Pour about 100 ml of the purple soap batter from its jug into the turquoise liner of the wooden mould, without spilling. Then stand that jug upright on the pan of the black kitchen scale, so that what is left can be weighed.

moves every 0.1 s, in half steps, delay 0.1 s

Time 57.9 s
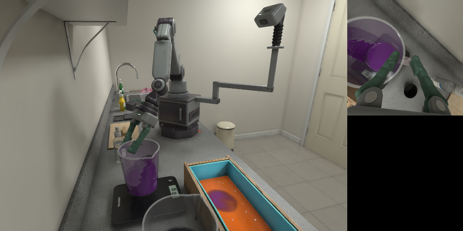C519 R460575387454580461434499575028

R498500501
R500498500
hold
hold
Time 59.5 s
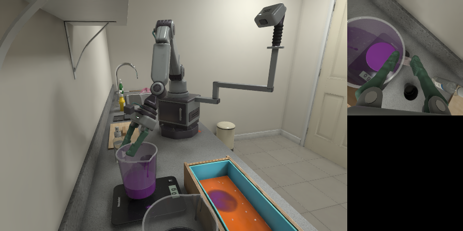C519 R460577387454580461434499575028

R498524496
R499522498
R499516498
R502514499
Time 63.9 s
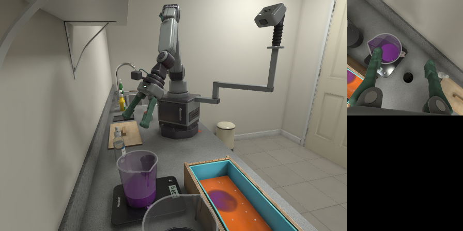C519 R467553393454580461435500576100

hold
hold
hold
hold
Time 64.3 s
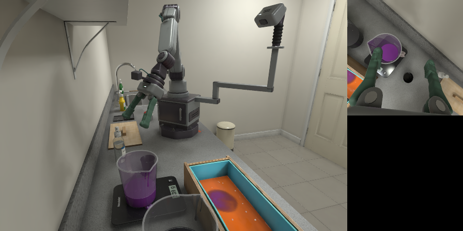C519 R467553393454580461435500576100

done
